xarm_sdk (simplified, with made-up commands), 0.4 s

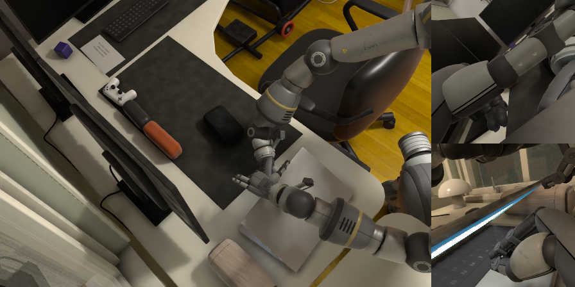R 650 -11 45, -58 63 -52, 58 76 27, 0, tips 12 35 104, 18 43 106, 3 41 105, -10 43 102, -23 44 92. L 735 -22 106, 33 -33 -88, -63 62 -47, 0, tips 104 -16 34, 16 -26 80, 4 -29 81, -11 -93 101, -30 -101 75. Camera 686 522 1252, 11 -52 -85, -98 8 -18
right.set_servo_cartesian([650.1, -10.9, 45.0, 152.4, -53.7, 165.5])
right.set_gripper_position(0)
right.move_thumb(12.3, 34.7, 104.0)
right.move_index(18.0, 42.6, 105.6)
right.move_middle(3.1, 40.8, 105.2)
right.move_ring(-10.3, 42.6, 102.4)
right.move_little(-23.5, 43.7, 91.8)
left.set_servo_cartesian([734.9, -21.7, 106.1, -152.1, -0.3, -135.0])
left.set_gripper_position(0)
left.move_thumb(103.6, -15.9, 34.4)
left.move_index(16.0, -26.3, 80.2)
left.move_middle(4.4, -28.8, 81.2)
left.move_ring(-10.6, -93.4, 101.0)
left.move_little(-29.8, -100.7, 75.2)

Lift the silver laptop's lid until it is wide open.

right.set_servo_cartesian([648.5, -7.1, 24.1, 152.4, -53.7, 165.5])
right.move_thumb(13.2, 38.7, 103.0)
right.move_index(17.6, 39.9, 105.1)
right.move_middle(3.3, 41.0, 104.8)
right.move_ring(-10.3, 43.0, 102.4)
right.move_little(-23.4, 43.6, 91.8)
left.set_servo_cartesian([720.2, -7.6, 84.4, -152.0, -0.3, -134.9])
left.move_thumb(103.9, -15.8, 34.4)
left.move_index(16.0, -26.2, 80.1)
left.move_middle(4.4, -28.8, 81.1)
left.move_ring(-10.6, -94.1, 101.1)
left.move_little(-29.8, -100.8, 75.2)
